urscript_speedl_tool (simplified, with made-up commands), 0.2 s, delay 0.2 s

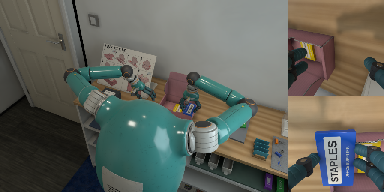R 258 960 995, 3 100 5, -90 1 43, 49, tips 0 -32 145, 12 34 146, -12 34 146. L 7 942 1079, 48 88 4, -79 41 46, 85, tips 0 51 146, 12 -51 146, -12 -51 147. Base. Camera 1890, -1 65 76, 100 1 0

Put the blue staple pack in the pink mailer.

right: speedl(in_tool([-0.085, 0.134, 0.044, 0.00, 0.00, 0.00]), a=5)
right: rq_move(186)
right: set_thumb([0.000, 0.000, 0.000])
right: set_index([0.000, 0.000, 0.000])
right: set_middle([0.000, 0.000, 0.000])
left: speedl(in_tool([0.000, 0.000, 0.000, 0.00, 0.00, 0.00]), a=5)
left: rq_move(82)
left: set_thumb([0.000, 0.000, 0.000])
left: set_index([0.000, 0.000, 0.000])
left: set_middle([0.000, 0.000, 0.000])
set_base([0.000, 0.000, 0.00])
